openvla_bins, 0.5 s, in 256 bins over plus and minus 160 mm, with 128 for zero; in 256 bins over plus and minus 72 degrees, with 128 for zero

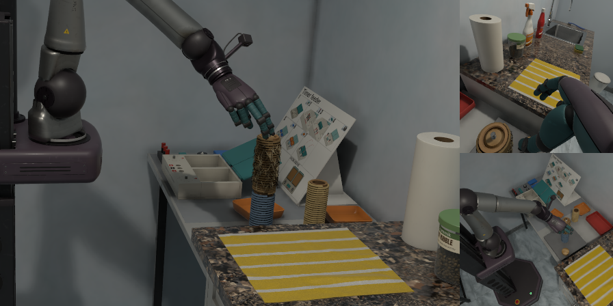R 64 -57 1713, 38 84 39, 41 22 -88, 78, tips 15 0 124, 23 93 126, 7 93 126, -10 40 66, -22 39 59. Base. Camera 788, 8 -95 -30

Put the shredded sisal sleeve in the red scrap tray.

135 119 169 136 156 126 207 128 128 128 128 128 128 128 128 128 128 128 128 128 128 128 128 128 128
